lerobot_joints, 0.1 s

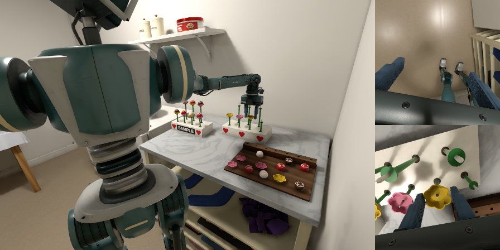R joints 70 33 94 68 -72 -91 -38, 240 -713 143, 0 1 -100, -89 -45 0, 45. L joints 82 58 -74 97 -93 100 -142, 473 317 269, 0 0 -100, 0 -100 0, 110. Torso joints 489. Base. Camera -513 -33 508, 87 -32 -38, -38 -92 -8
{"right_j1.pos": 69.6, "right_j2.pos": 33.5, "right_j3.pos": 94.2, "right_j4.pos": 67.5, "right_j5.pos": -71.9, "right_j6.pos": -90.5, "right_j7.pos": -38.4, "right_grip.pos": 41, "left_j1.pos": 82.4, "left_j2.pos": 58.4, "left_j3.pos": -73.9, "left_j4.pos": 97.1, "left_j5.pos": -92.8, "left_j6.pos": 100.0, "left_j7.pos": -142.0, "left_grip.pos": 100, "t1.pos": 489.1, "forward.pos": 0.0, "left.pos": 0.0, "turn_left.pos": 0.0}

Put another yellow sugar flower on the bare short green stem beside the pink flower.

{"right_j1.pos": 69.2, "right_j2.pos": 33.3, "right_j3.pos": 94.7, "right_j4.pos": 67.2, "right_j5.pos": -71.5, "right_j6.pos": -90.0, "right_j7.pos": -38.2, "right_grip.pos": 39, "left_j1.pos": 82.4, "left_j2.pos": 58.4, "left_j3.pos": -73.9, "left_j4.pos": 97.1, "left_j5.pos": -92.8, "left_j6.pos": 100.0, "left_j7.pos": -142.0, "left_grip.pos": 100, "t1.pos": 489.1, "forward.pos": 0.0, "left.pos": -0.1, "turn_left.pos": 0.0}
